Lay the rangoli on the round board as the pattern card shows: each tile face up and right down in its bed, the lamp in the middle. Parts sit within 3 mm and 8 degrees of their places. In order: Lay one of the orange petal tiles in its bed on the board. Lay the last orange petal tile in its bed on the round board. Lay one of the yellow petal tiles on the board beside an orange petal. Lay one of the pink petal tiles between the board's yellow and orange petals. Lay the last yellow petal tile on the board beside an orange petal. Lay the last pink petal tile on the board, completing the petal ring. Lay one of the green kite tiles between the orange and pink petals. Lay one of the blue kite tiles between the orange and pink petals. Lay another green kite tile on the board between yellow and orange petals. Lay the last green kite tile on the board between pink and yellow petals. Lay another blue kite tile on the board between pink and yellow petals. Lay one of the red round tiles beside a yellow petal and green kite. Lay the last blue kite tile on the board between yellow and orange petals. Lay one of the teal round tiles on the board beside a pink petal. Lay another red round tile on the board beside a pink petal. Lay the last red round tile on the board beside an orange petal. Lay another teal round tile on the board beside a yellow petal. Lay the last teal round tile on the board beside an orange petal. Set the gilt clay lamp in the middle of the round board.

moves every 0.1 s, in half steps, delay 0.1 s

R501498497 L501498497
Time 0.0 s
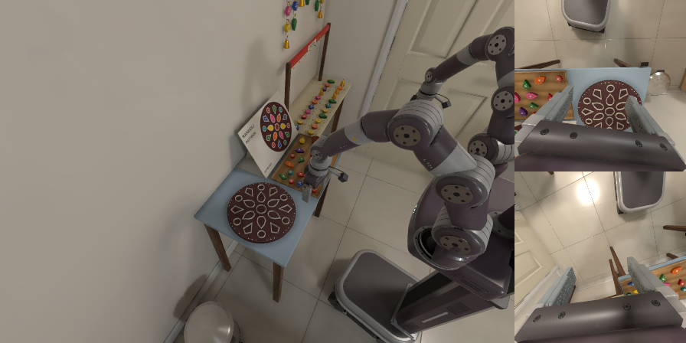C550 R675691479500600499433500426094e681583433 L546696389500600500433500426094e583590356

B502500503
B506501512
B511503524
B517505535
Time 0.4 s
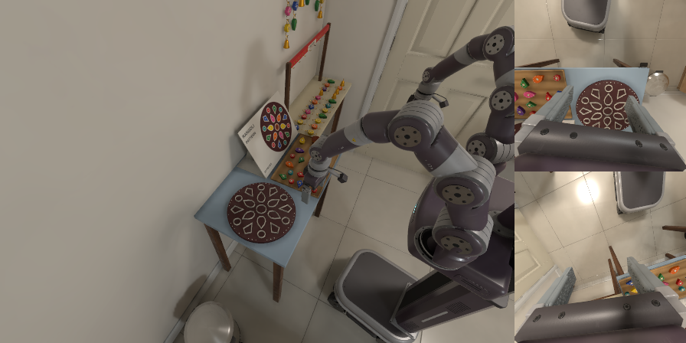C550 R671691480500600499435499424094e679583434 L545695387499600500435500424094e582590355

B523506546
B528508556
B531509563
B534510569
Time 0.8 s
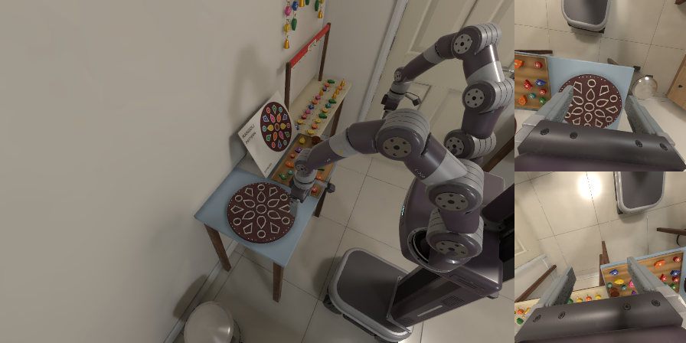C550 R635691484500600499449499414094e651583440 L527696371500600500449500414094e570590345

B537510575
B538511578
B539512579
B538512577
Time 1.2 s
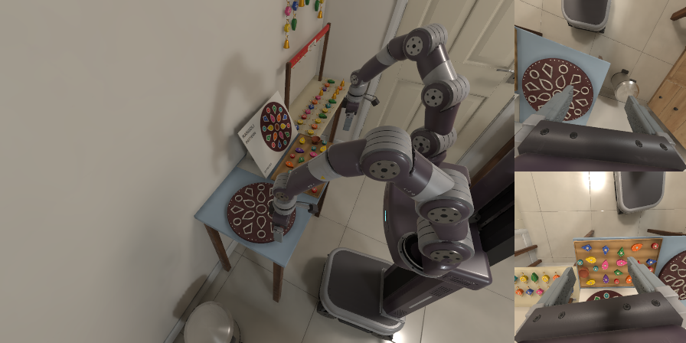C550 R595691482501600499467499406094e623583441 L512696349500600500467500406094e560590334

B537511576
B534510570
B531509564
B527507555
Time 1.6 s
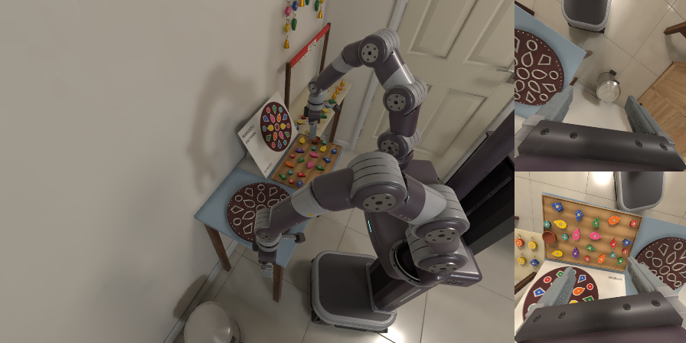C550 R548691468501600499491500400094e581583434 L499696319500600500491500400094e549590314

B522506545
B517505535
B511503523
B506501512
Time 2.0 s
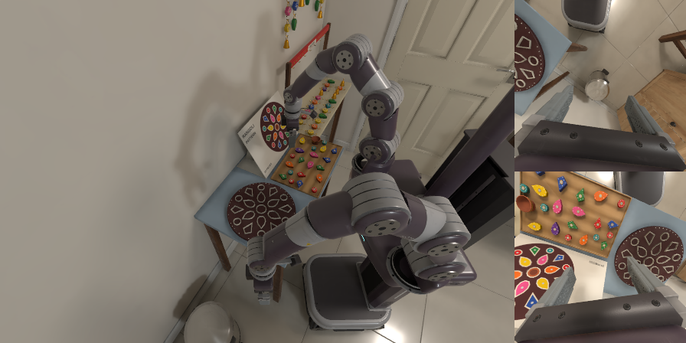C550 R529691458501600500501500400094e567583428 L496696305500600500501500400094e546590306

hold
hold
hold
hold
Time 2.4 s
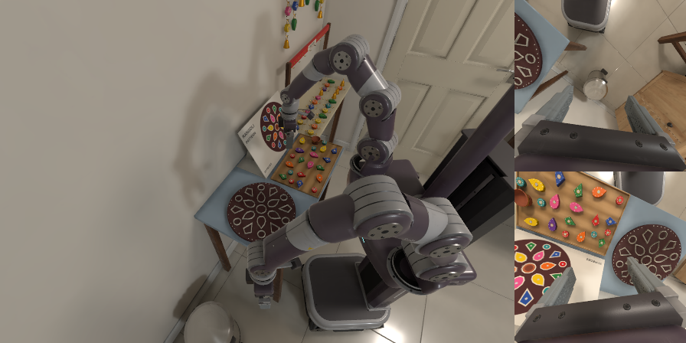C550 R528691457501600499502499400094e564583427 L496696303499600500502500400094e546590304

hold
hold
hold
hold
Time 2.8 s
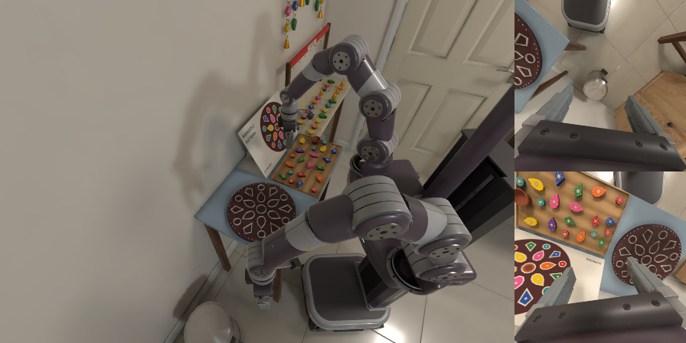C550 R527691457501600500502500400094e564583427 L496696303500600500502500400094e546590304

R502504499 L502504499
R502514499e498518499 L502516499e498518499
R501528498e501532498 L501530498e500532500
R501540498e500542500 L502540499e500542500
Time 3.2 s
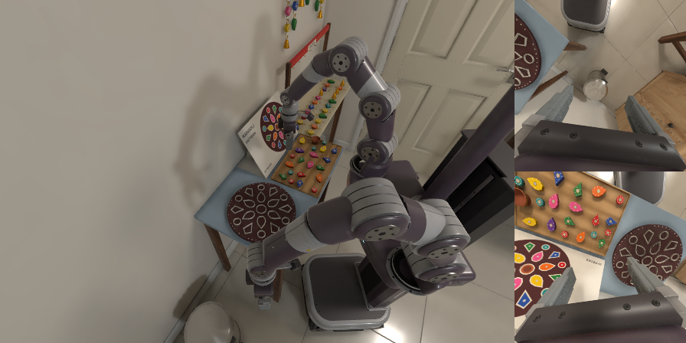C550 R528694457501600499502499400094e564584428 L496699303500600500502500400094e545592304

R502550499e495546505 L502550499e496548501
R502550499e495546505 L502550501e496548501
R502542501e498544501 L502542501e498544499
R502538499e500542500 L502538499e500542500
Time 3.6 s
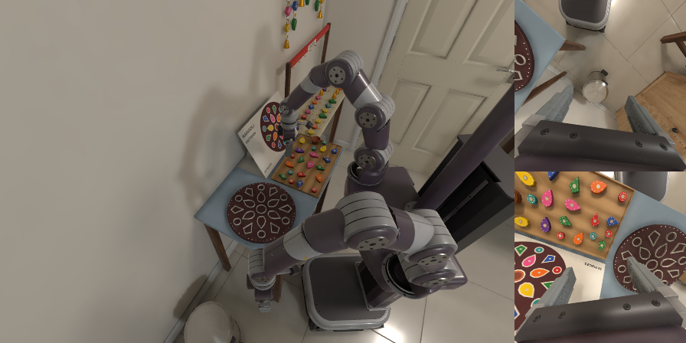C550 R527705457501600499502499400094e563594428 L496709304500600500502500400094e545602304

R502536499e501542498 L502538499e500540500
R502540499e500542500 L502540499e498542499
R502538499e500542500 L502538499e500542500
R502538499e500542500 L501538498e500542500
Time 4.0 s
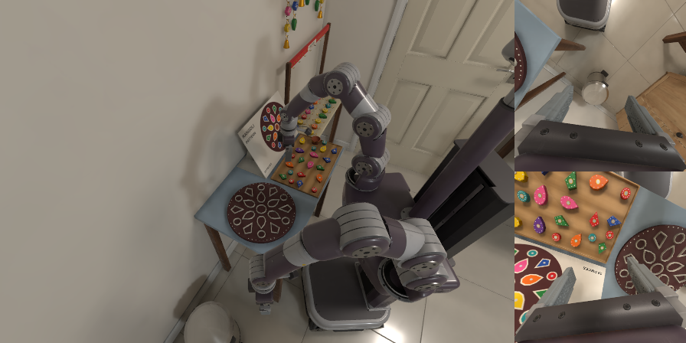C550 R527715457501600499502499400094e563605428 L496719303500600500502500400094e545613304

R502538499e500542500 L502538499e500542500
R502534499e501540498 L502536499e502540501
R502526499e505536495 L502526499e504534499
L501512498e504518501
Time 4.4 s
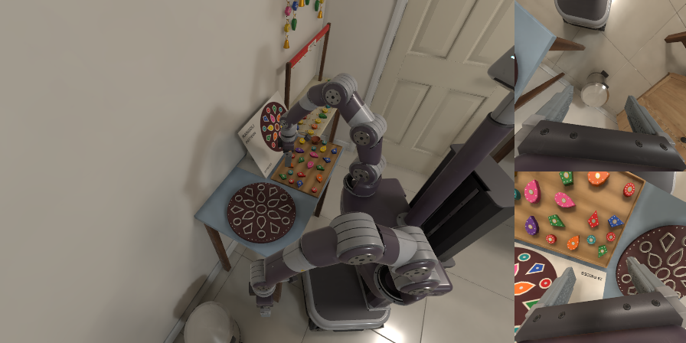C550 R528722457501600499502499400094e563612428 L496726303500600500502500400094e545619304

L502502499
R500498500
hold
hold
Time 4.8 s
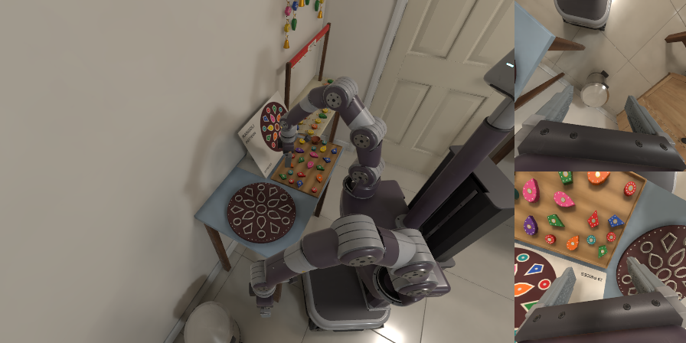C550 R527722457501600500502500400094e564614427 L496727303500600500502500400094e546621304

R502500499
E488500
E464500
E431499
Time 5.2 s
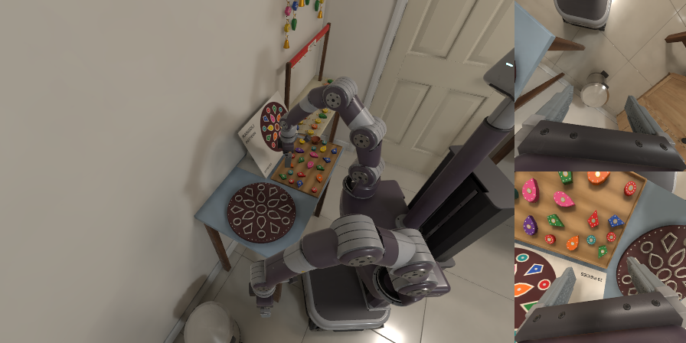C550 R527723457501600500502499400094e564614427 L496727303500600500502500400094e546621304

E399499
E373499
E358499
E355499
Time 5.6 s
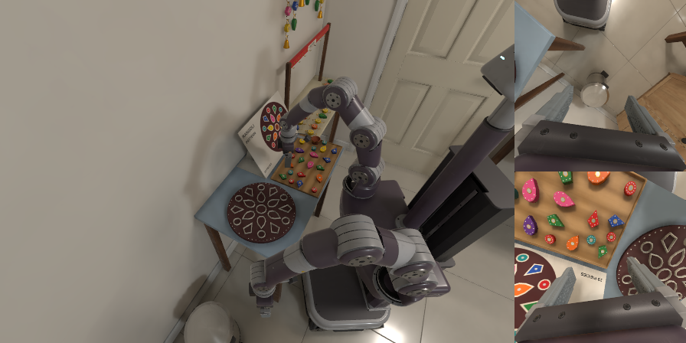C550 R527723457501600500502499400094e564614427 L496727303500600500502500400094e546621304

E363499
E383499
E415499
E450500
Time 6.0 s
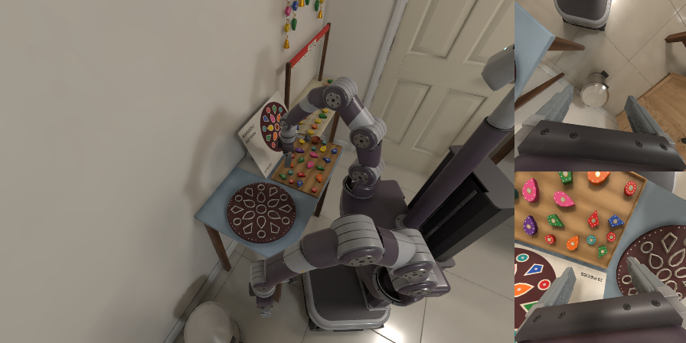C550 R527723457501600500502499400094e564614427 L496727303500600500502500400094e546621304

hold
hold
hold
hold
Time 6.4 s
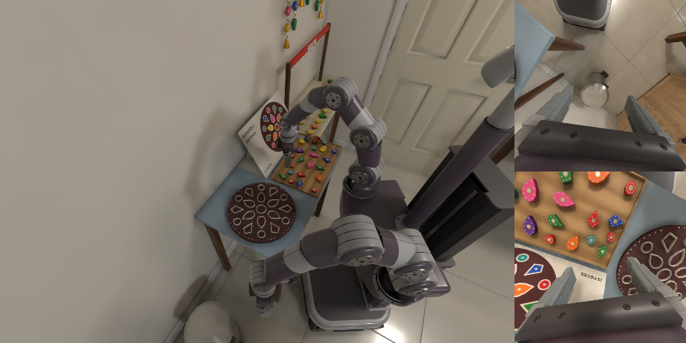C550 R527723457501600500502499400094e564614427 L496727303500600500502500400094e546621304

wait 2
R503506505500508500500
R508518515500520500500
R514536530500536500500
R517552543502550501460
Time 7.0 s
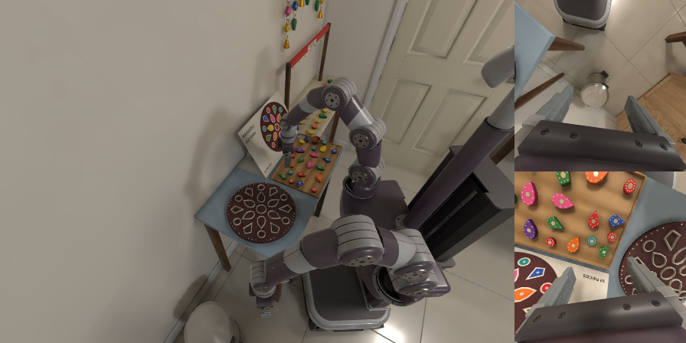C550 R528725459501600499492499400094e563617431 L496727303500600500502500400094e546621304

R522564552502564501460
R525568557502572501463
R522566555502568501500
R520562548502560501500
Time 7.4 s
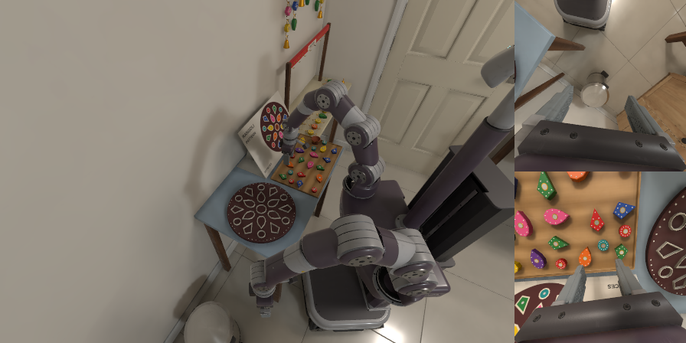C550 R532738469500600499453499412053e560624440 L496727303500600500502500400094e546621304

R516546534502544501500
R512530520503526500500
R505514509503512500500
hold
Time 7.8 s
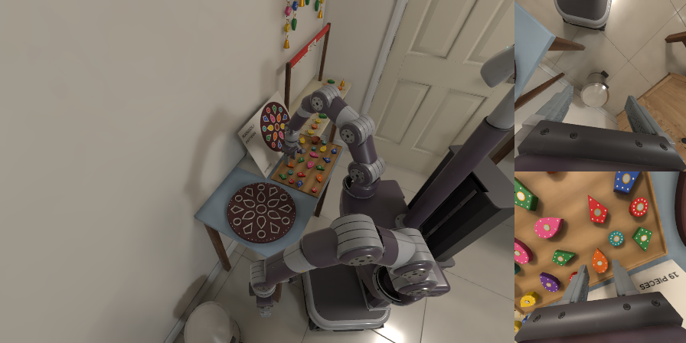C550 R535748477500600499427500432043e559632448 L496727304500600500502500400094e546621304

hold
hold
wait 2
R503496497
hold
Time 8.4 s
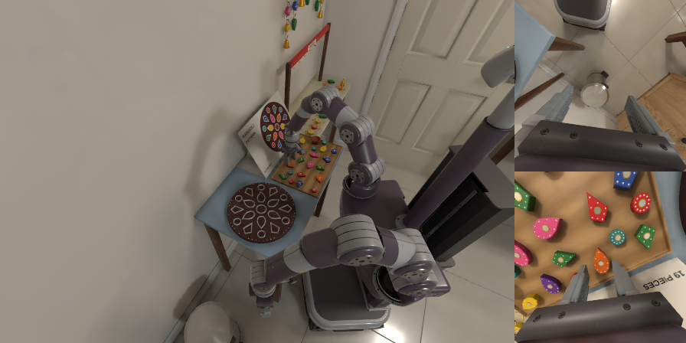C550 R535749478500600500425500433043e559633448 L496727303500600500502500400094e546621304

R503496497
hold
hold
R500508497
R498518499500498500500
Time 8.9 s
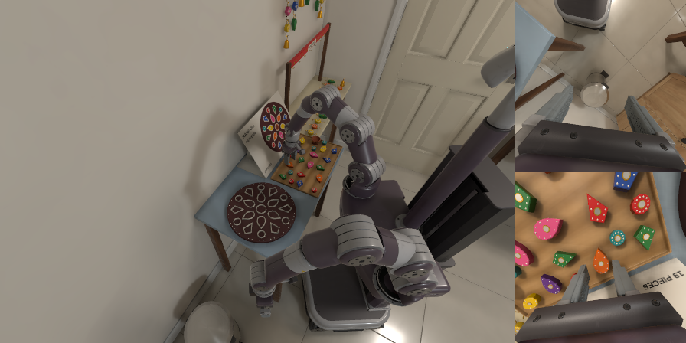C550 R535749477500600500425500433043e559633448 L496727303500600500502500400094e546621304

R498526499
R500526500
R501518498
R501508498
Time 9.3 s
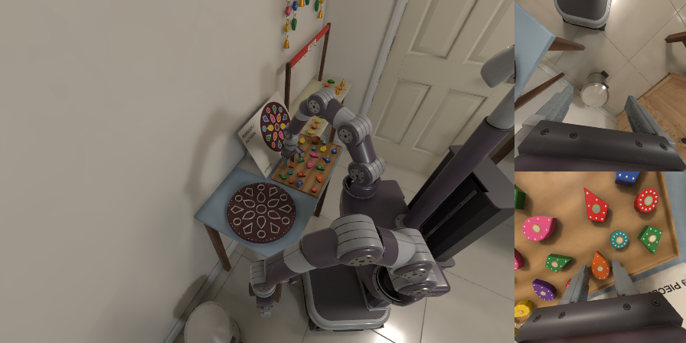C550 R535755477500600500426500433043e557637450 L496727303500600500502500400094e546621304

hold
hold
R501498498502500501460
R501498498502500501460
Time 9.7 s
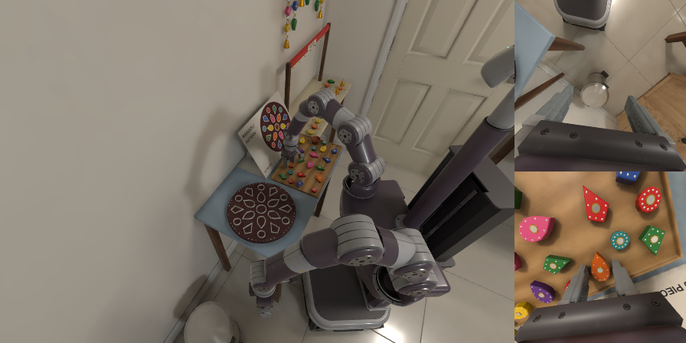C550 R534755477500600500426500433042e557638450 L496727303500600500502500400094e546621304

R501498498500500500460
R501498498500500500490
R501498498500500500490
R503498497500500500490
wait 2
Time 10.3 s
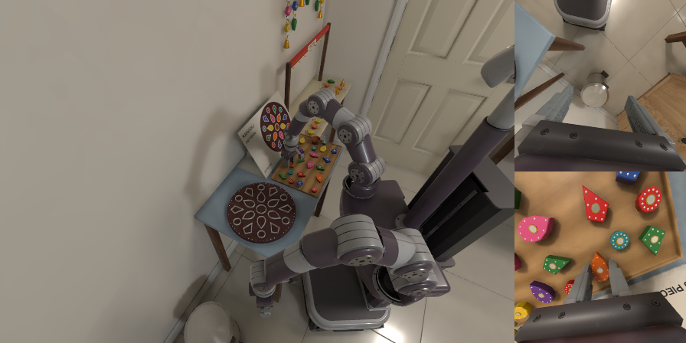C550 R534755477500600500426500433032e557638450 L496727303500600500502500400094e546621304

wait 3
R503484500
R501468498
R498454493500494500500
R493448484500484500500
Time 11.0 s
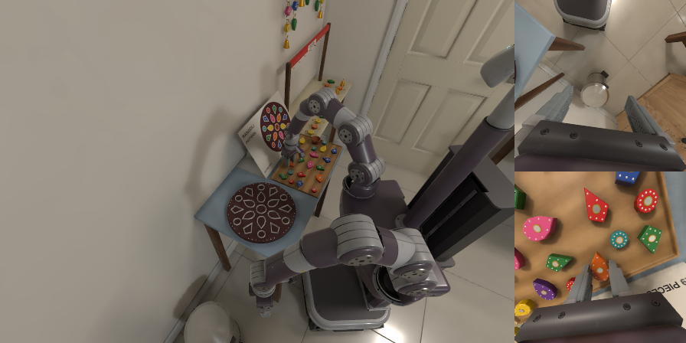C550 R534751477500600500426500432032e558633448 L496727303500600500502500400094e546621304

R482456469500464500500
R469470453500444500500
R458484438500424500500
R451494428500412500500
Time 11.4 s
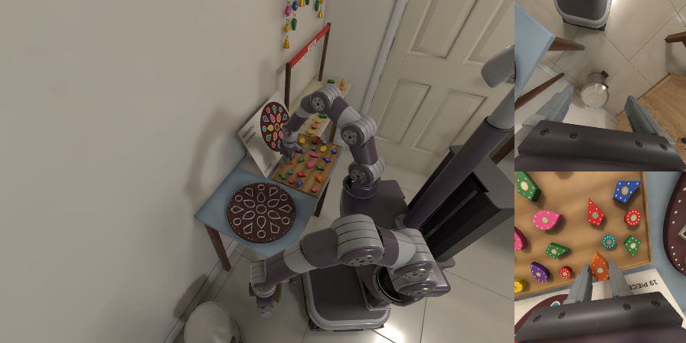C550 R530744471500600501446500416032e557629442 L496727303500600500502500400094e546622304

R448498422498408499500
R447498419498406499500
R449498421499406502500
R451500422499406502500
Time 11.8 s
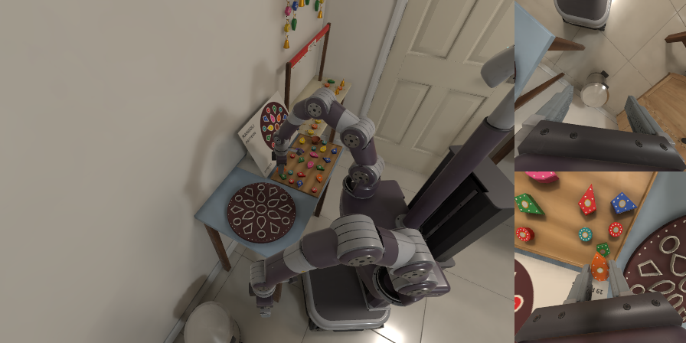C550 R518743453501600501518501402032e549628431 L496727303500600500502500400094e546621304

R449498421499406502500
R446498421500406500500
R446502421500406500500
R449504424499408502500
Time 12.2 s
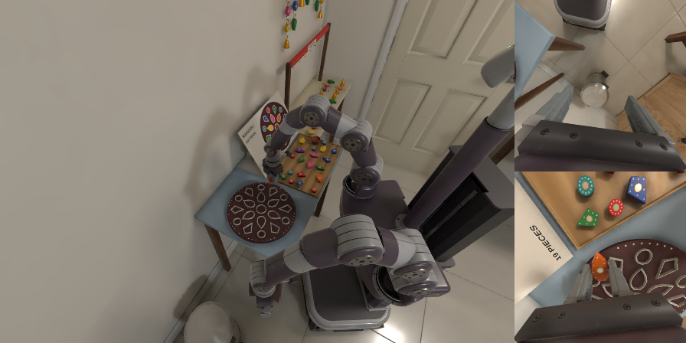C550 R508743439500600501571500430032e544628423 L496727303500600500502500400094e546621304

R454508430499416502500
R459514440499426502500
R471514457499448502500
R483512473499468502500
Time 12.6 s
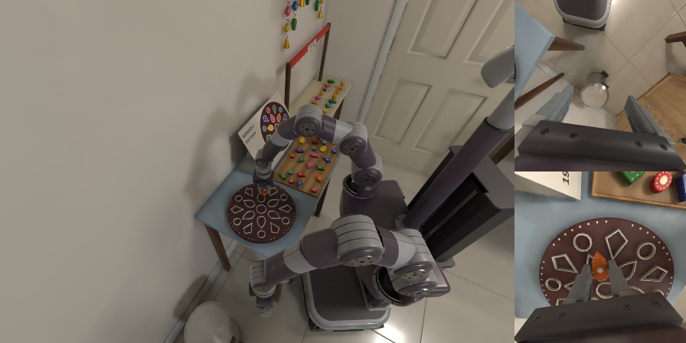C550 R498745424500600500599500485032e538632415 L496727303500600500502500400094e546621304

R493506489499484502500
hold
R501498498
hold
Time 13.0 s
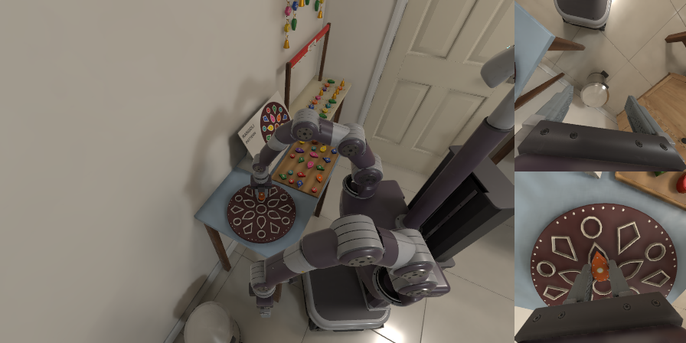C550 R496747421500600500600500501032e536633413 L496727303500600500502500400094e546621304

R500498500
R499500504500502500500
R496502507500504500500
R498508506
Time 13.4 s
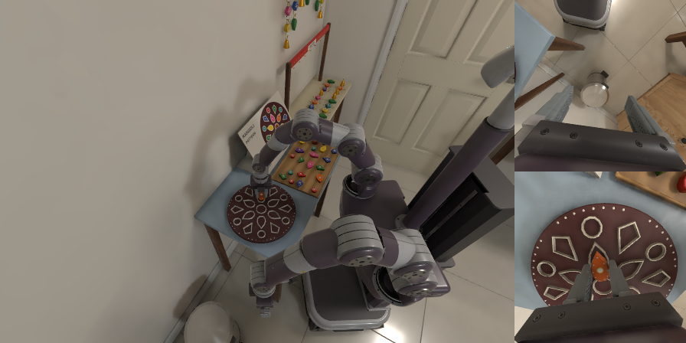C550 R495747421500600500600500500032e536634413 L496727303500600500502500400094e546621304

R500512503
R503514500
R501514498
R501512498
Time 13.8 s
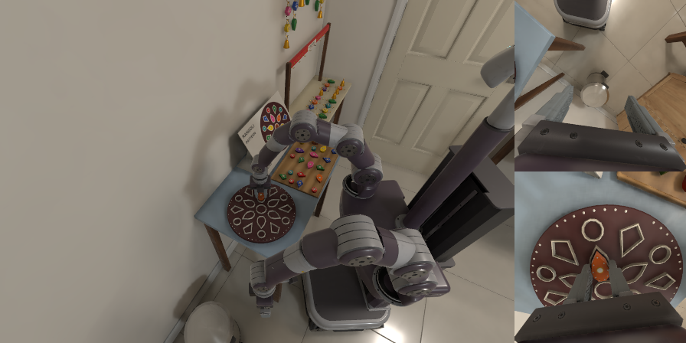C550 R495750422500600500600500499032e535636414 L496727303500600500502500400094e546621304

R501508498502500501514
R503502500502500501507
hold
R500498500
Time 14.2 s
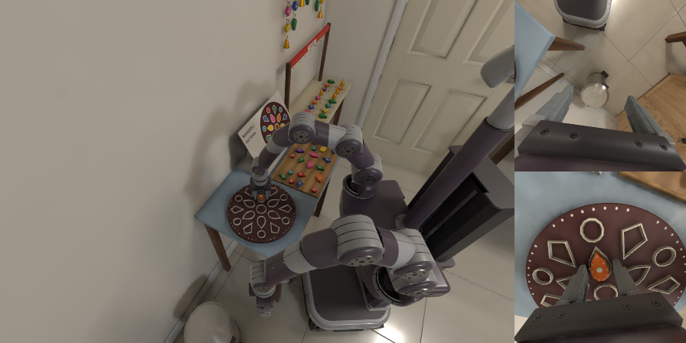C550 R495752422500600500600500499039e534637414 L496727303500600500502500400094e546621304

hold
hold
hold
R503484500
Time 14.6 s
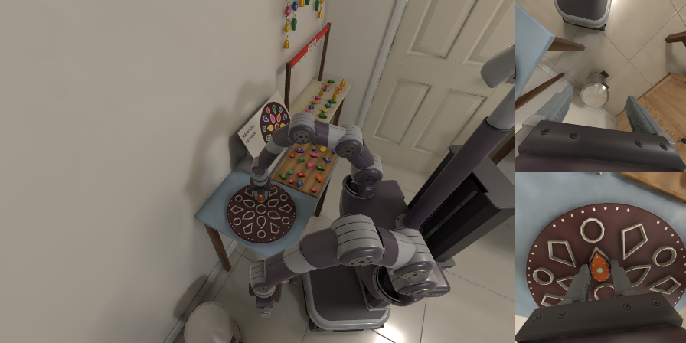C550 R495752422500600500600500499039e534637414 L496727303500600500502500400094e546621304

R504470501
R516460506
R531458513498500499504
R556470526
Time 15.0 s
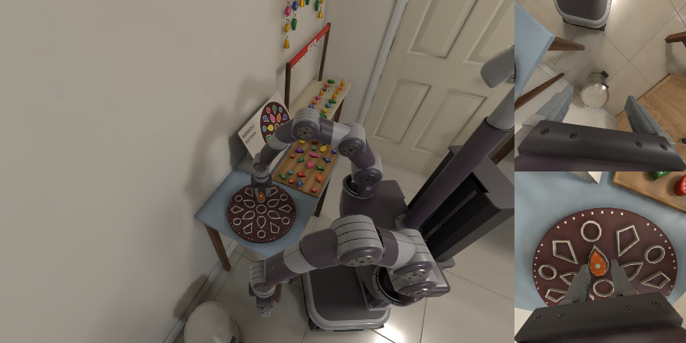C550 R497746423499600500600501499041e537633414 L496727303500600500502500400094e546621304

R580484538500502500500
R599494547
R612498550
R619500550501502498500
